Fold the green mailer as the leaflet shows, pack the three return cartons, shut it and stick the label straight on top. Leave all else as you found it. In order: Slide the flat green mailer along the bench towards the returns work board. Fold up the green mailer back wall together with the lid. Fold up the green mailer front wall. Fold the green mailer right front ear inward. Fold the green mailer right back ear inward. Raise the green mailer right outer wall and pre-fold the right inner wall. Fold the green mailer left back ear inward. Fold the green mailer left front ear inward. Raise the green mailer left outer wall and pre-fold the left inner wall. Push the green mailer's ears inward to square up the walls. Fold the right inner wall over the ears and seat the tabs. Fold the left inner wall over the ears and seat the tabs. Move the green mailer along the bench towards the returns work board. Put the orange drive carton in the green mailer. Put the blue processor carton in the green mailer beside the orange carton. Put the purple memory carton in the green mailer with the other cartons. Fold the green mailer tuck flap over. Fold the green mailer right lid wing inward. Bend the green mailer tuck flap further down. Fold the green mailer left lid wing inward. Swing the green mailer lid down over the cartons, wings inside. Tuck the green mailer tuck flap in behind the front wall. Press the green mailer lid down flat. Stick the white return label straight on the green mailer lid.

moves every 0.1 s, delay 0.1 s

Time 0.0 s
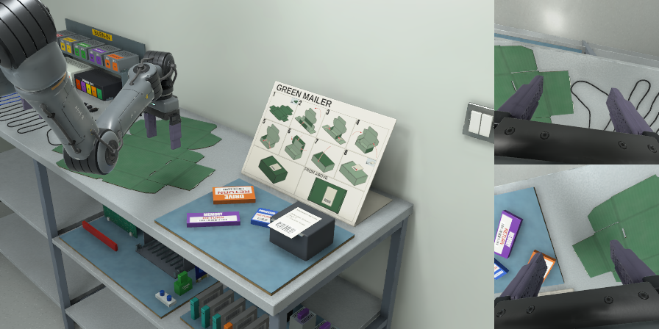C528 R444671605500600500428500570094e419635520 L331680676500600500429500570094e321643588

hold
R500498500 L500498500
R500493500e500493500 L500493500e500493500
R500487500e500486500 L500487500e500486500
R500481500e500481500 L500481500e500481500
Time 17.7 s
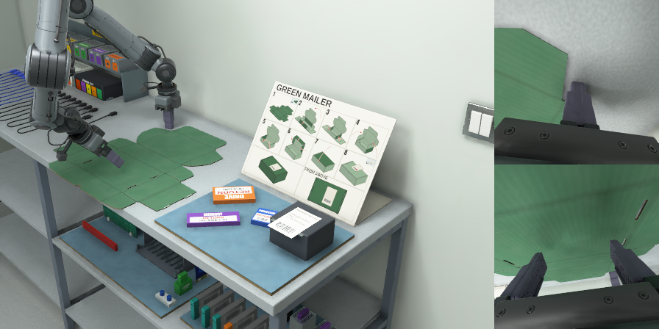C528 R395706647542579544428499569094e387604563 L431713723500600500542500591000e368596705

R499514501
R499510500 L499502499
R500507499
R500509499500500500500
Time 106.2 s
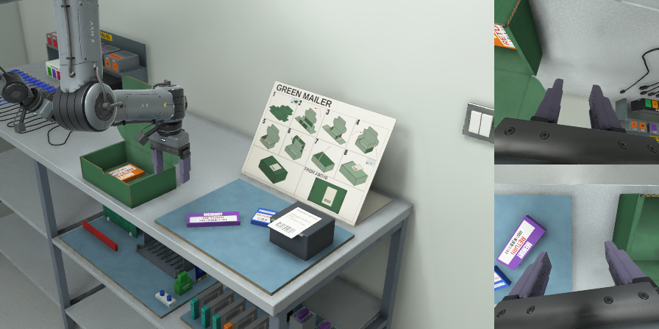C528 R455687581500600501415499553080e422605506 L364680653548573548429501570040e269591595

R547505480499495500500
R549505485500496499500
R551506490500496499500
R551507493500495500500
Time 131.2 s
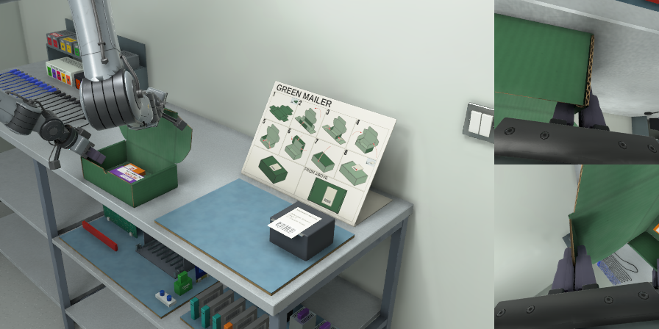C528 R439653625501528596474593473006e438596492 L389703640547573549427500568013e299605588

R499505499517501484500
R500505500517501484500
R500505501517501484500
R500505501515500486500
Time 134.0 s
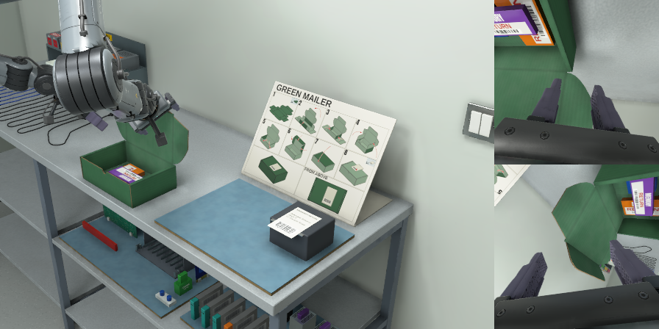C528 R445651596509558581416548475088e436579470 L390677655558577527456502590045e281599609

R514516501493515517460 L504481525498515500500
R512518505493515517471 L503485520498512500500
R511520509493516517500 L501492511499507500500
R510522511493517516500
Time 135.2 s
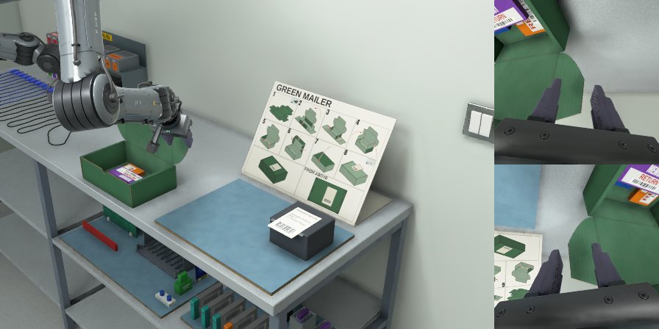C528 R455670604513577562403497524045e429595488 L392670664561577515472503596045e281597622

R501500508 L509500503
R502501517501500501500 L518500504499500499500
R501500519501501501500 L520500502499499499500
R496500514500502500500 L514500497500497500500
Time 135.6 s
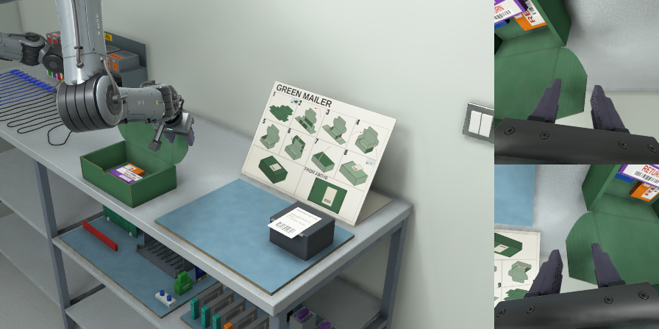C528 R456670610513577563403496524045e429598492 L398670665562577515471504596045e286600622

R494501506499505500500 L506501495500495501500
R495500501499508500500 L501500496500492501500
R494499498499512499500 L498500494501488501500
R493499496499515499500 L498500492501485501500
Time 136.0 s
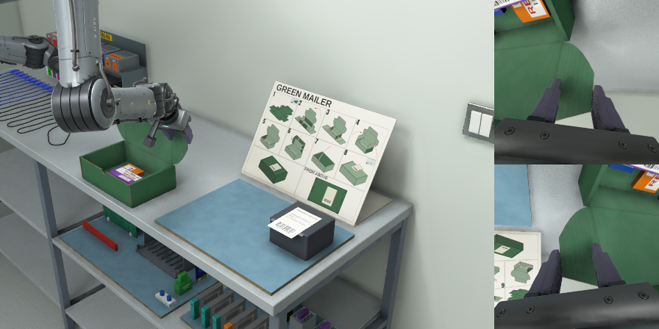C528 R454671611521578559407497537045e423600494 L399670663558578524459503591045e287601617

R492499496500517499500 L497500491501483501500
R492499497500517499500 L498500491501483501500
R491500497499517499500 L498500491501483500500
R489500497499516499500 L498500489500484500500
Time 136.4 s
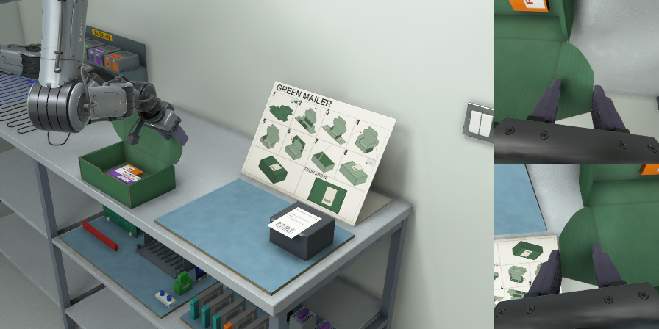C528 R452670609537578550420500560045e411601498 L397670660549578540436500577046e289603607

R483500496500511500500 L498500483500489500500
R477499496501505501500 L500500476499495499500
R471499500503500503500 L505499470497500497500
R468499505504496505500 L509499468496504496500
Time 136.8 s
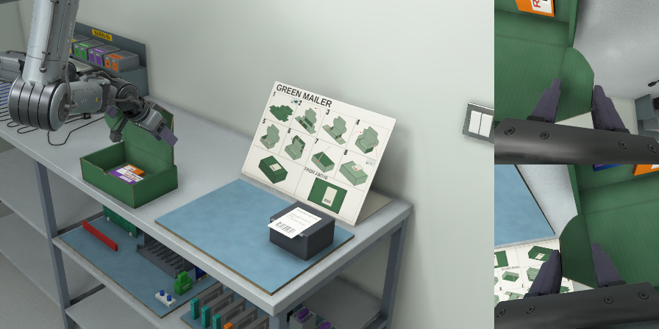C528 R443670607542578548426498568045e402600500 L396670652545578544429502570045e290603600

R468499511504494505500 L515499469495506495500
R471498516505494505500 L519498473495506495500
R478498519505495505500 L521498480496505495500
R486499517503496504500 L520499486496505496500
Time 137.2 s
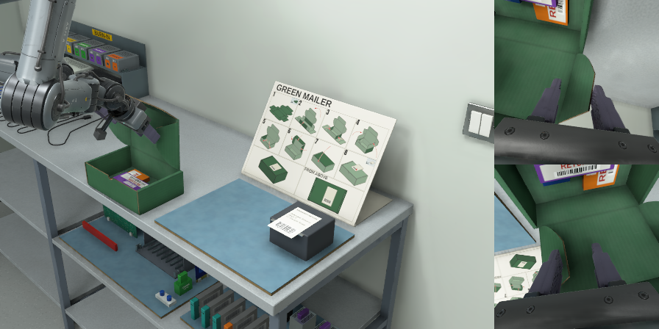C528 R431669614532577556422488561045e400600500 L403669640554577535435512575045e291603597

R494499510502497502500 L511500494
R499499503501499501500 L502500500
R505501494499501499500 L494500504501499500500
R511501489497503497500 L488500510502497502500
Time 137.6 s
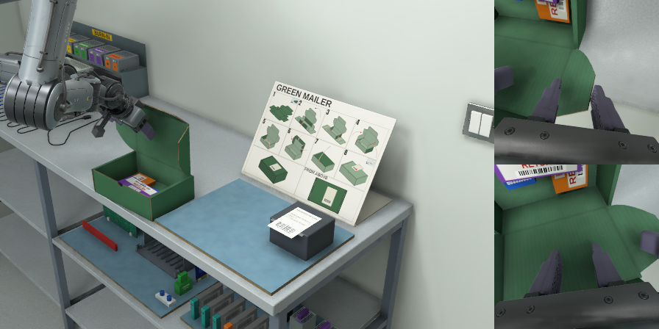C528 R430669616530576557421486560045e401600501 L405669639556577532437514576045e291604597

R516501486497504496500 L484501515503496504500
R519500483497505497540 L481501517503495504540
R518496477499508502540 L475496514499492501540
R514491473502511507540 L471491511493490497540e478490497
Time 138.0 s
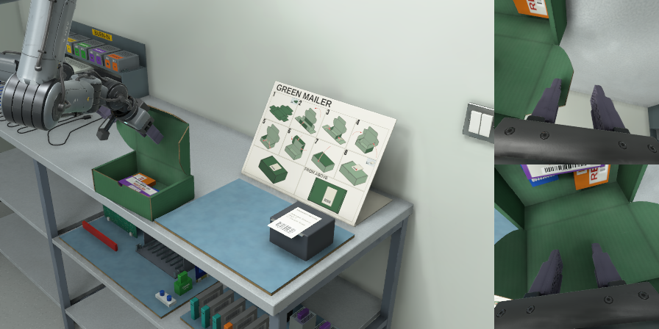C528 R438669608536578551426490567045e401598497 L397669646549578539430510570045e287602597

R516487477505513513540 L477487514487487493540e481491497
R521483487507514517540 L485483521484485490540
R526481492508515519540 L490481523482485490536
R524483495508516520527 L491483523481485491500
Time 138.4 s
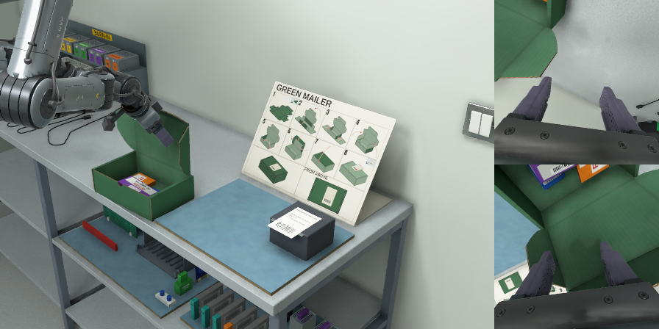C528 R446662600528580553447467578082e401594489 L389662654551580531419533549085e282600596

R524488502506516520500 L498488524481484492500
R524493512505516520500 L509493525481484492500
R521499526505515519500 L524500524482485493500
R514504535504514517500 L533505518483487495500
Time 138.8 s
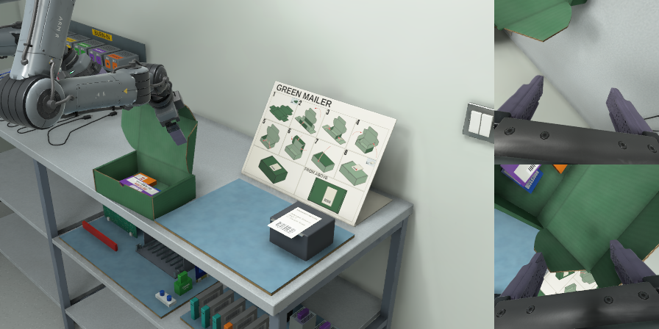C528 R456659605517582555479449583094e402599498 L393659665554582520416552516094e297605597

R499502530503509511500 L531502502489492497500
R485499519501503505500 L521498488496496499500
R486500507 L508500486499499500500
R496499503
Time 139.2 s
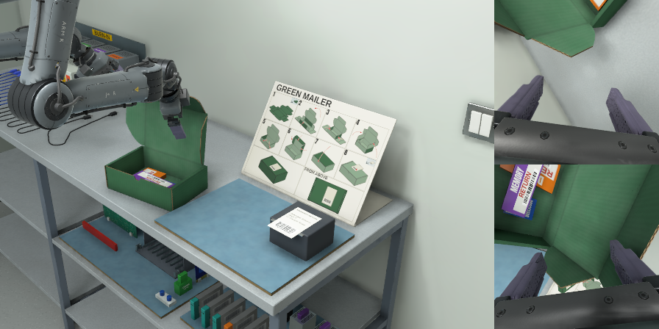C528 R454659614513582555492445583094e401602507 L402659662555582516416555504094e306607598

L501499500
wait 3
L500500501
hold
L501500501
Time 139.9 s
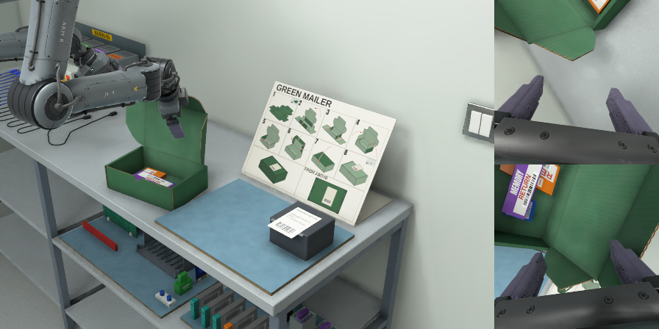C528 R454659614513582556492445583094e401602507 L403659663555582516417555504094e306607598

hold
L500500500
hold
R497500495 L498503495503501501460
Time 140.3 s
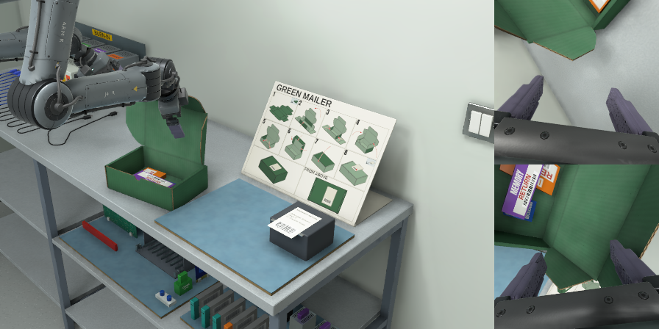C528 R454659614513582556492445583094e401602507 L403659663555582516417555504094e306607598

R491500486e495493483 L495508486508503503460
R489496480502501503462e490491482 L492514475513506505460
R492489481504504508500e486493490 L491517469517508507500
R496482488506505513500e490498501 L492519466520508508462
